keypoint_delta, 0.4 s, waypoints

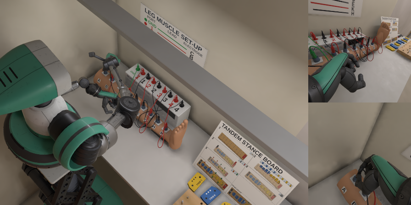R -185 1421 1247, -32 94 14, 27 -5 96, 1, tips 17 34 107, 19 55 111, 7 45 63, -10 43 56, -22 41 51. L -115 1468 978, 29 71 -64, -91 0 -42, 12, tips 17 -28 106, 18 -66 108, 7 -43 74, -10 -40 66, -21 -39 60. Base. Camera 2420, 5 81 58, 100 -6 0

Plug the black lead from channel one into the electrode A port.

R501507501499498505497499496t504524484i506475479m500500500r500500500l501499501 L500500500i500500500m500499500r500500500l500500500 B500500500
